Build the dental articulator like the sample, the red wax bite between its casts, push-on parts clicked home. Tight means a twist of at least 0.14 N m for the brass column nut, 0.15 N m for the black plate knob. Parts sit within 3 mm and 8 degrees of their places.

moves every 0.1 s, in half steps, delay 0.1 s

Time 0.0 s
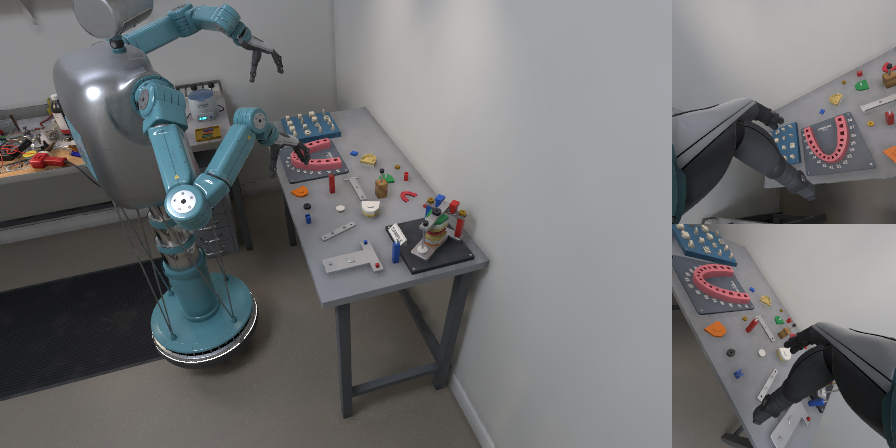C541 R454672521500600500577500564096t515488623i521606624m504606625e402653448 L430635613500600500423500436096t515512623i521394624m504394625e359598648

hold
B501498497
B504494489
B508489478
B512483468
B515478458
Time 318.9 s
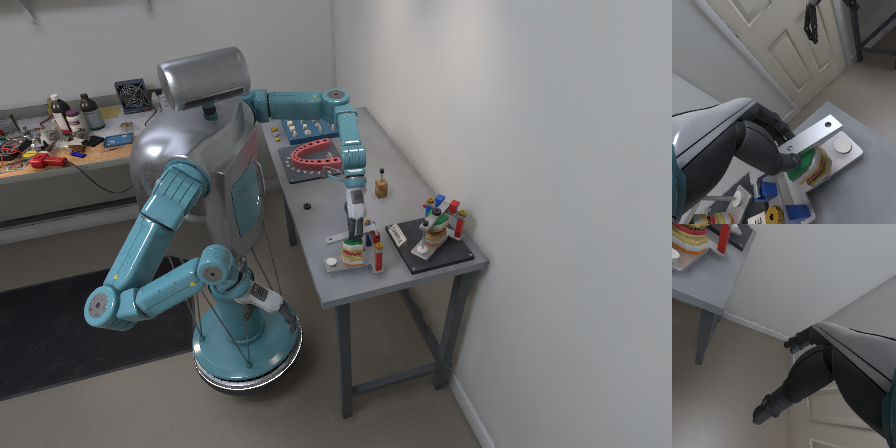C541 R448711407491600502598509484096t515488623i521606624m504606625e363688400 L502706481493600499479499598021t516474624i524438626m506437625e491650577

L501480503
L500468500
L501466498
L500480500
L500492500
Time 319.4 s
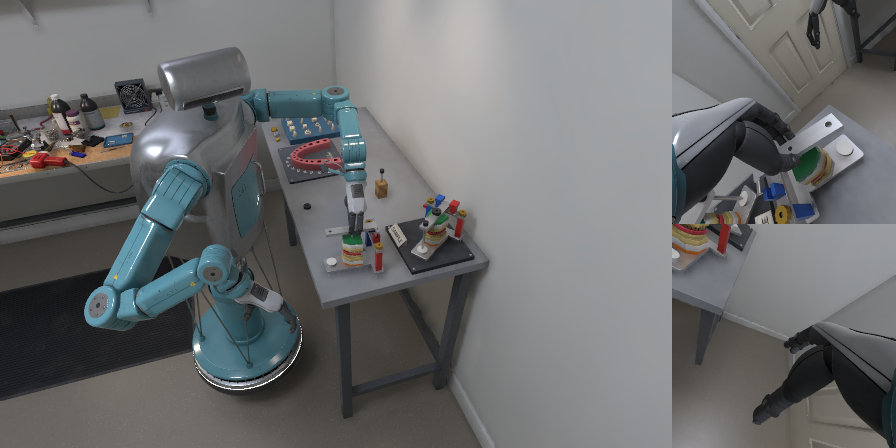C541 R448711407491600502598509484096t515488623i521606624m504606625e363688400 L502700482493600499479499598021t515473624i524438626m506437626e491648577

hold
hold
L502500501498492504500e501494498
L502502501499486508500
L502504501500490506500t503482495m500507497
L500506500
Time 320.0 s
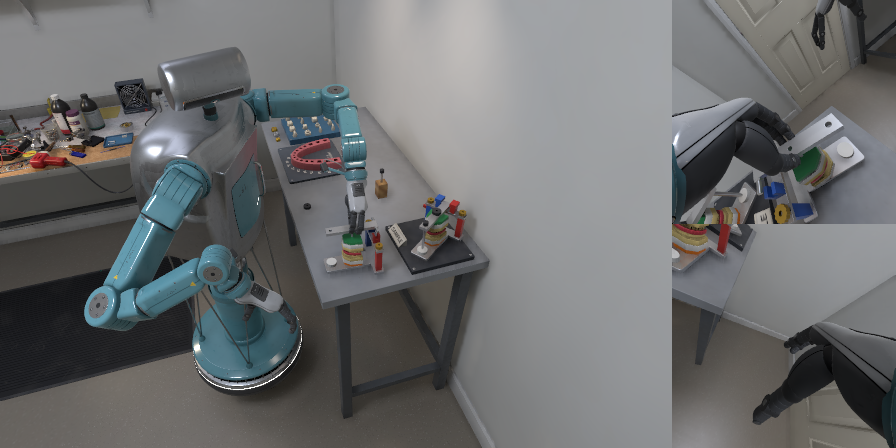C541 R448711407491600502598509484096t515488623i521606624m504606625e363688400 L502700482489599498473499596021t515473624i524438626m506437626e491647577

L500512500
L500518500
L500520500
L500518500
L500518500
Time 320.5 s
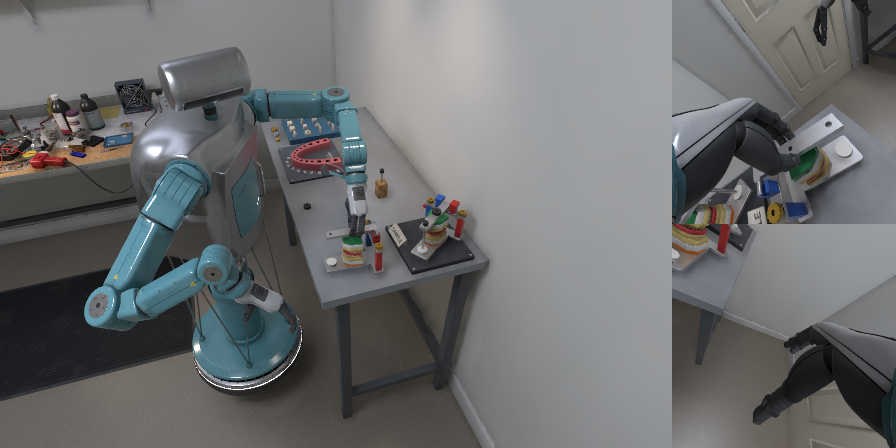C541 R448711407491600502598509484096t515488623i521606624m504606625e363688400 L502704482489599498473499596021t515473624i524438626m507437626e491649577

L500518500
Lt504482495
L501506503
hold
hold
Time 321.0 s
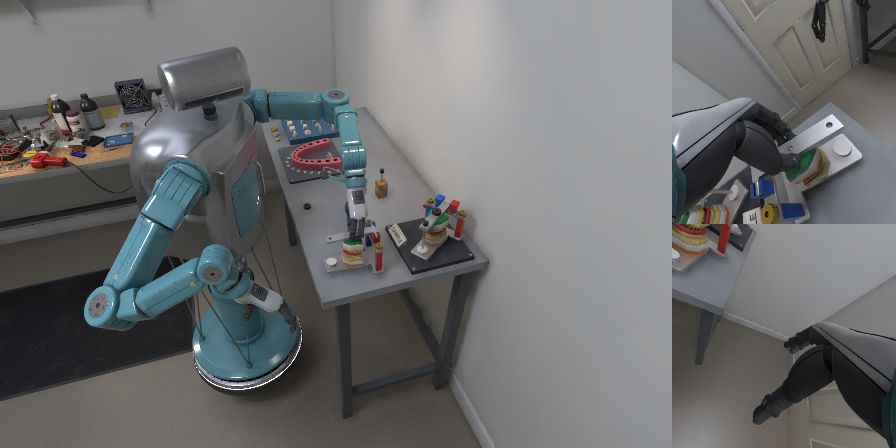C541 R448711406491600502598509484096t515488623i521606624m504606625e363688400 L502706482489599498473499596021t516474624i525438626m507437625e491651577

L502502501t501491498i498506498m499503499
L502500501t499500500i500501500m500501500
Lt500501500i500499500m500499500
Lt500501500i500498500m500498500
Lt501501500i500497500m500497500
Lt500502500i500497500m500497500
L500494500t500503500i500497500m500496500
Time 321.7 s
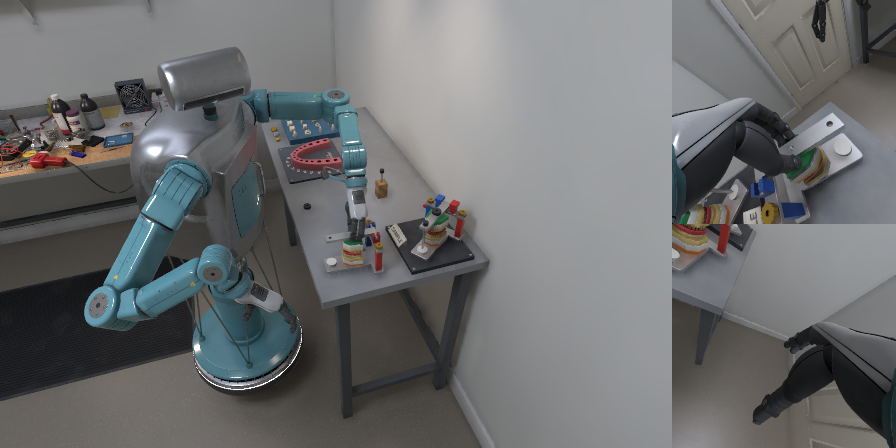C541 R448711407491600502598509484096t515488623i521606624m504606625e363688400 L502706482489599498473499596027t516477625i524435626m507435625e491651577

L500488500t500502500m500496500
L500472500t500499500i500496500m500497500
L500460500t500498500i500497500
L498470499
Lt499498500
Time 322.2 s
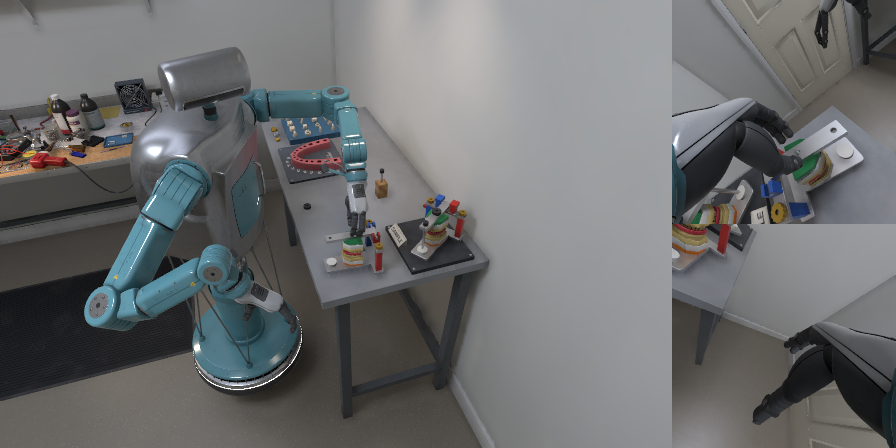C541 R448711407491600502598509484096t515488623i521606624m504606625e363688400 L502700482489599498473499596031t516477625i524431626m507431625e491647577

Li499500500
L500500500
L501496503500498500500t500502500i500498500m499498500
L502484512t500507500i500493500m499493500e500482511
L502472527500496500500
L501484564500494500500
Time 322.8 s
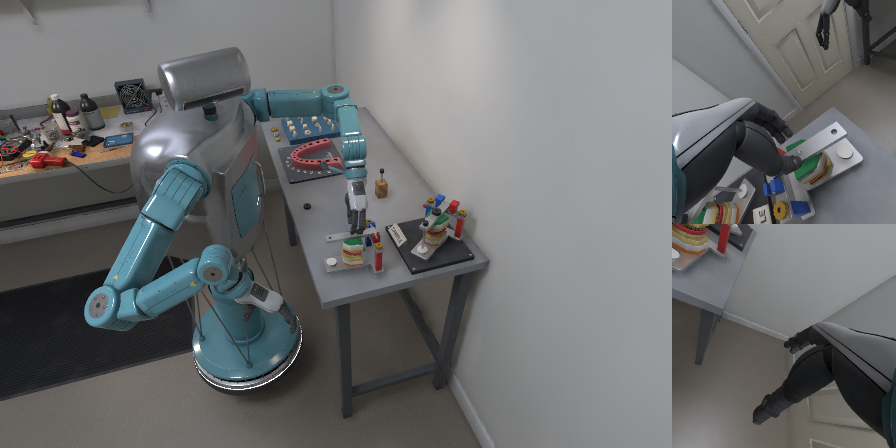C541 R448711406491600502598509484096t515488623i521606624m504606625e363688400 L502697483489599498472499596038t515479625i524426626m506426625e490644580

L502504598503492499500
L504520619503488499500
L505524623503486499500e463506613
L505526623503484499500e453504611
L505524623503484499500e445506605
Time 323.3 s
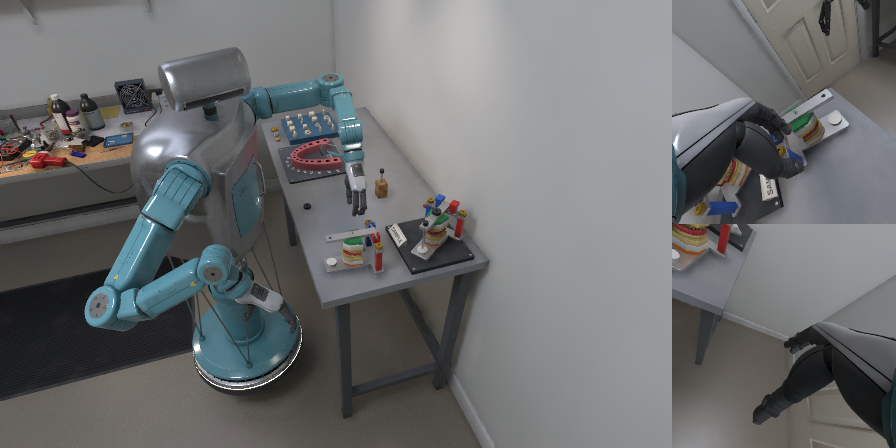C541 R448711407491600502598509484096t515488623i521606624m504606625e363688400 L503700511491600498462498592044t515482625i524424626m506424625e482646608

L504526625503484499500e436510601
L504526625503482499500e427508595
L505526623503480499500
L505526623503480499500
L505524623503480497500
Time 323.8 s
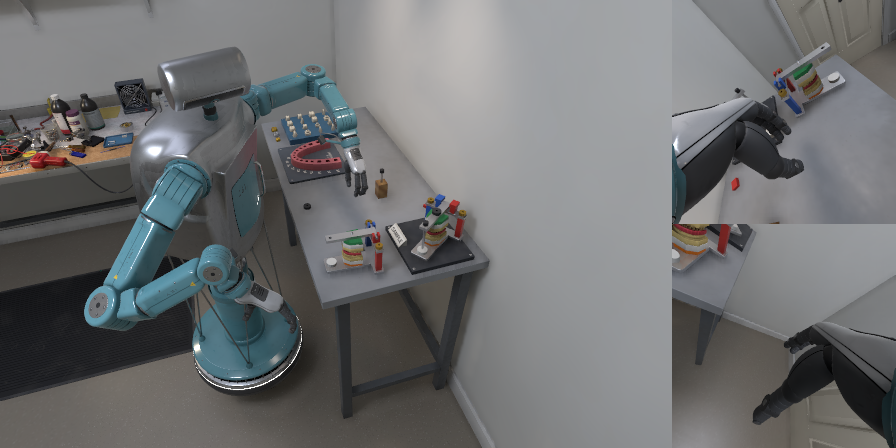C541 R448711407491600502598509484096t515488623i521606624m504606625e363688400 L504707544493600498447498585044t515482625i524424626m506424625e462648632

L505524623503480497500
L502526624503480497500
L504526625503478499500
L504524625503478499500
L505524623502480496500
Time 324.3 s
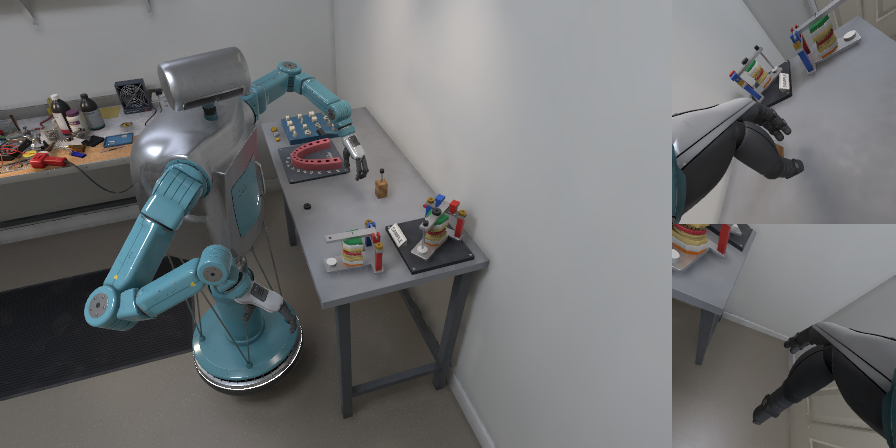C541 R448711407491600502598509484096t515488623i521606624m504606625e363688400 L505713577495600499432498573044t515482625i524424626m506424625e439649645

L505524623502482496500
L505526623503482499500
L506526624503482499500e455500509
Re503506499 L506524624502482496500e460504507
L504524625502484496500e472502505
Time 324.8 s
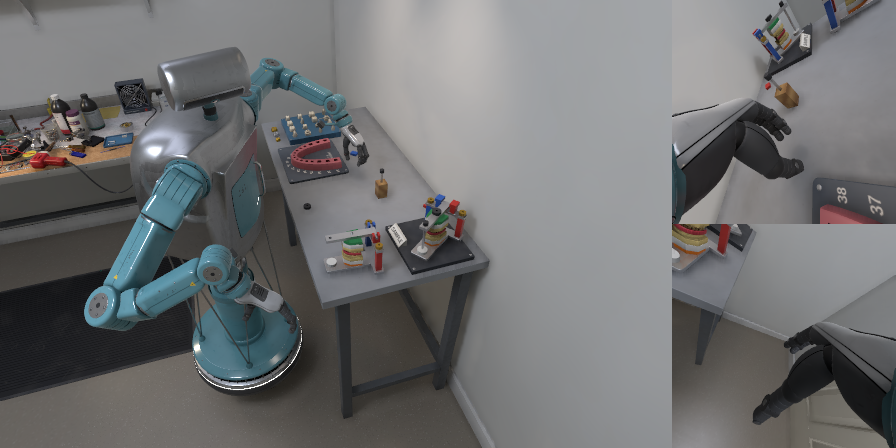C541 R448711407491600502598509484096t515488623i521606624m504606625e363689400 L506720610498600499420499560044t515482625i524424626m506424625e424648648

L505524623501484498500e484500502
L503526621501486498500e497504501
Re500502500 L504528610503490499500e504508500
L504526584503494499500
L503526555501496498500
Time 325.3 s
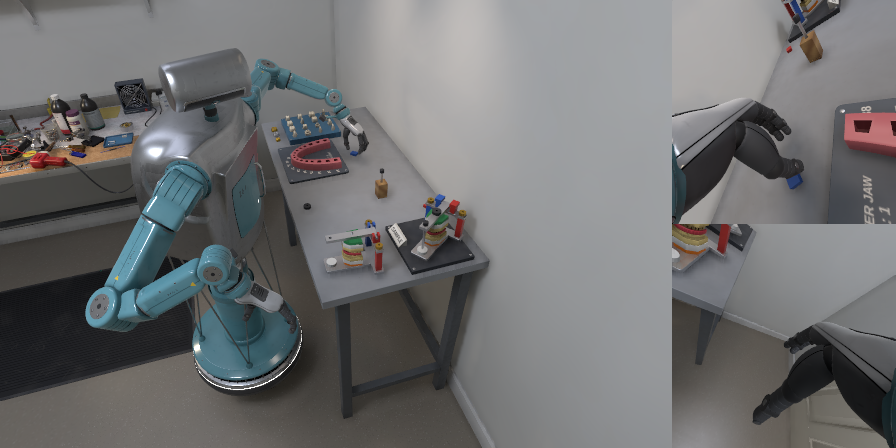C541 R448711407491600502598509484096t515488623i521606624m504606625e363689400 L507726641499600499413500550044t515482625i524424626m506424625e423649648

L502518527
L501506509502498501500
L500500500
hold
L501502498t500497500i500504500m500503500
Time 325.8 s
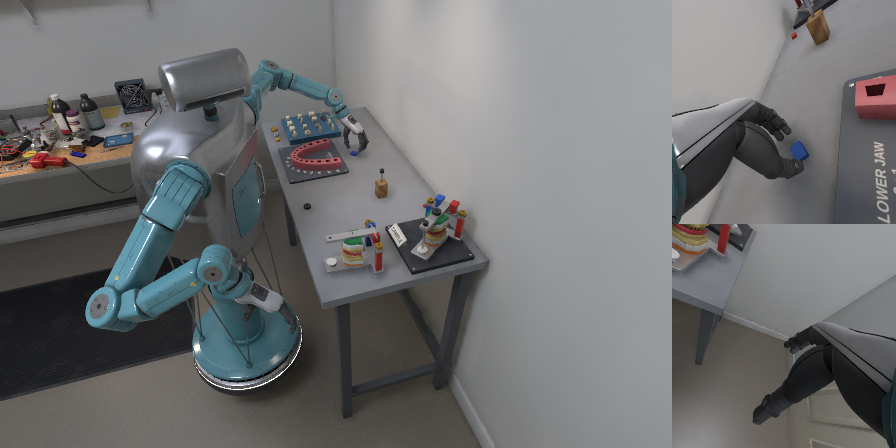C541 R448711406491600502598509484096t515488623i521606624m504606625e363689400 L507729646500600500412500548044t515482625i524424626m506424625e425650648

L498514499t500494499i500503499m500502499
L496526498t501486498i499507499m500506499
L498528499t500497500i500502500m500501500
L498522499t500503500i500499500m500501500
L500512500m500499501
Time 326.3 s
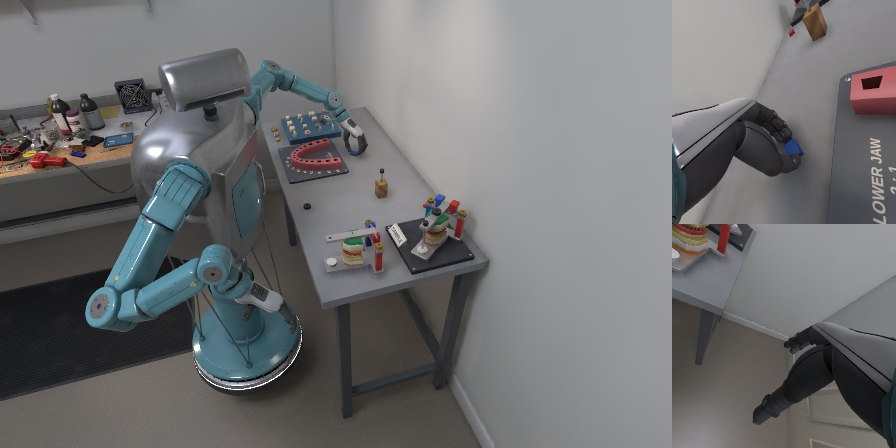C541 R448711407491600502598509484096t515488623i521606624m504606625e363689400 L506734646500600500412500548031t515474624i523429625m506428625e427650648

L500504500i500499500
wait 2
Lt500496500i500504500m500505500
hold
Li500505500m500505500
Lt500497500i500505500m500505500
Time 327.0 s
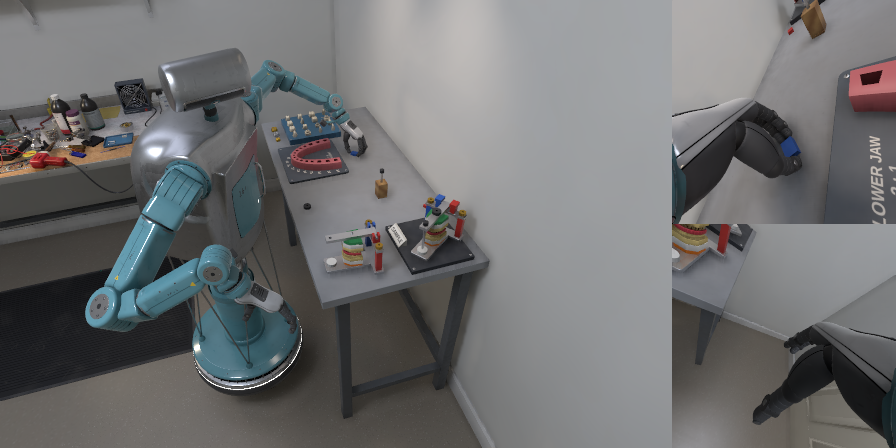C541 R448711406491600502598509484096t515488623i521606624m504606625e363689400 L507735646500600500412500548030t515476624i524430625m506432625e427650648

Lt500497500m500505500
Li500505500m500505500
Lt500501500i500501500m500501500
Lt500494499i500502499m500502499
Lt501487497i499505498m500505497
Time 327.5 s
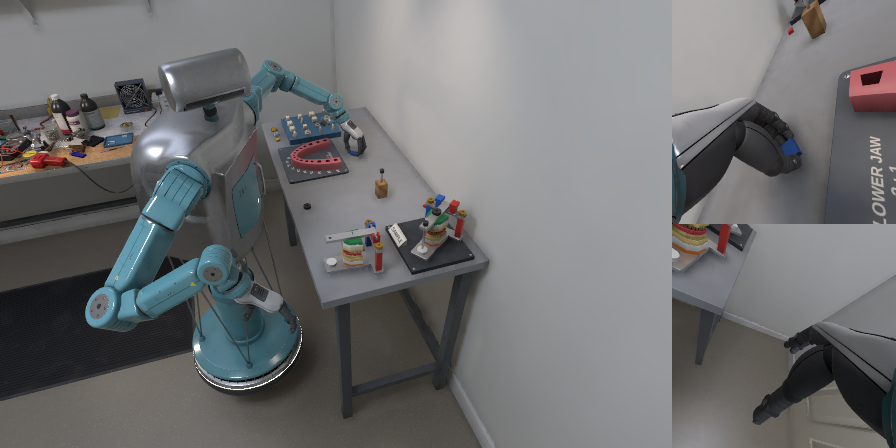C541 R448711406491600502598509484096t515488623i521606624m504606625e363689400 L507735646500600500412500548026t515475624i524434625m506435625e427650648

Lt501483496i499507498m500507497
Lt501485496
Lt501485496m500507498
hold
hold
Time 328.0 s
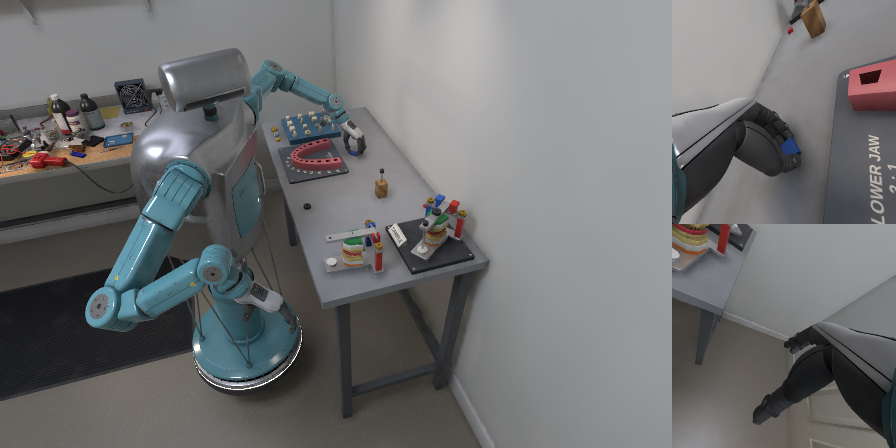C541 R448711406491600502598509484096t515488623i521606624m504606625e363689400 L506735646500600500412500548023t515473624i524435625m506436625e427650648

hold
L501502498
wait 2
L502482496
L501462487500498500500
L503452458500494500500
L504454424500492500500
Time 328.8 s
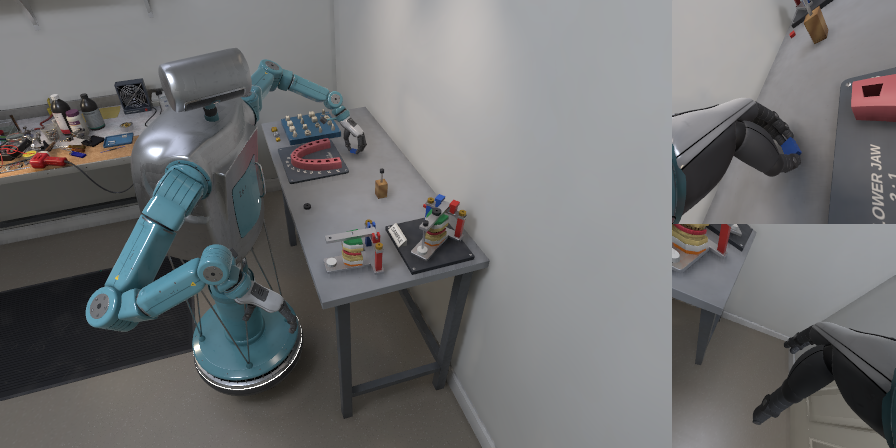C541 R448711407491600502598509484096t515488623i521606624m504606625e363689400 L507729642499600500412499547023t515473624i524435625m507435625e423649648

L507464396500490500500
L508472384498488499500
L507476379498488499500
L507478379498486499500
L509478380498484499500
